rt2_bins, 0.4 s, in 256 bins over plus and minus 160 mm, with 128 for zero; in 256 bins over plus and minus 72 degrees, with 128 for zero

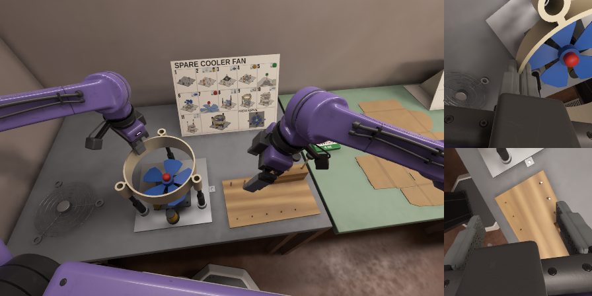R 380 -30 254, 1 38 -93, 100 -4 0, 94. L 434 299 202, 3 3 -100, -50 -87 -4, 5. Base. Head 8 54. Camera 123 10 680, 58 8 -81, 13 -99 0

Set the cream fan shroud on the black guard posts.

0 128 128 128 128 128 128 0 127 128 124 127 128 128 255 128 128 128 128 128
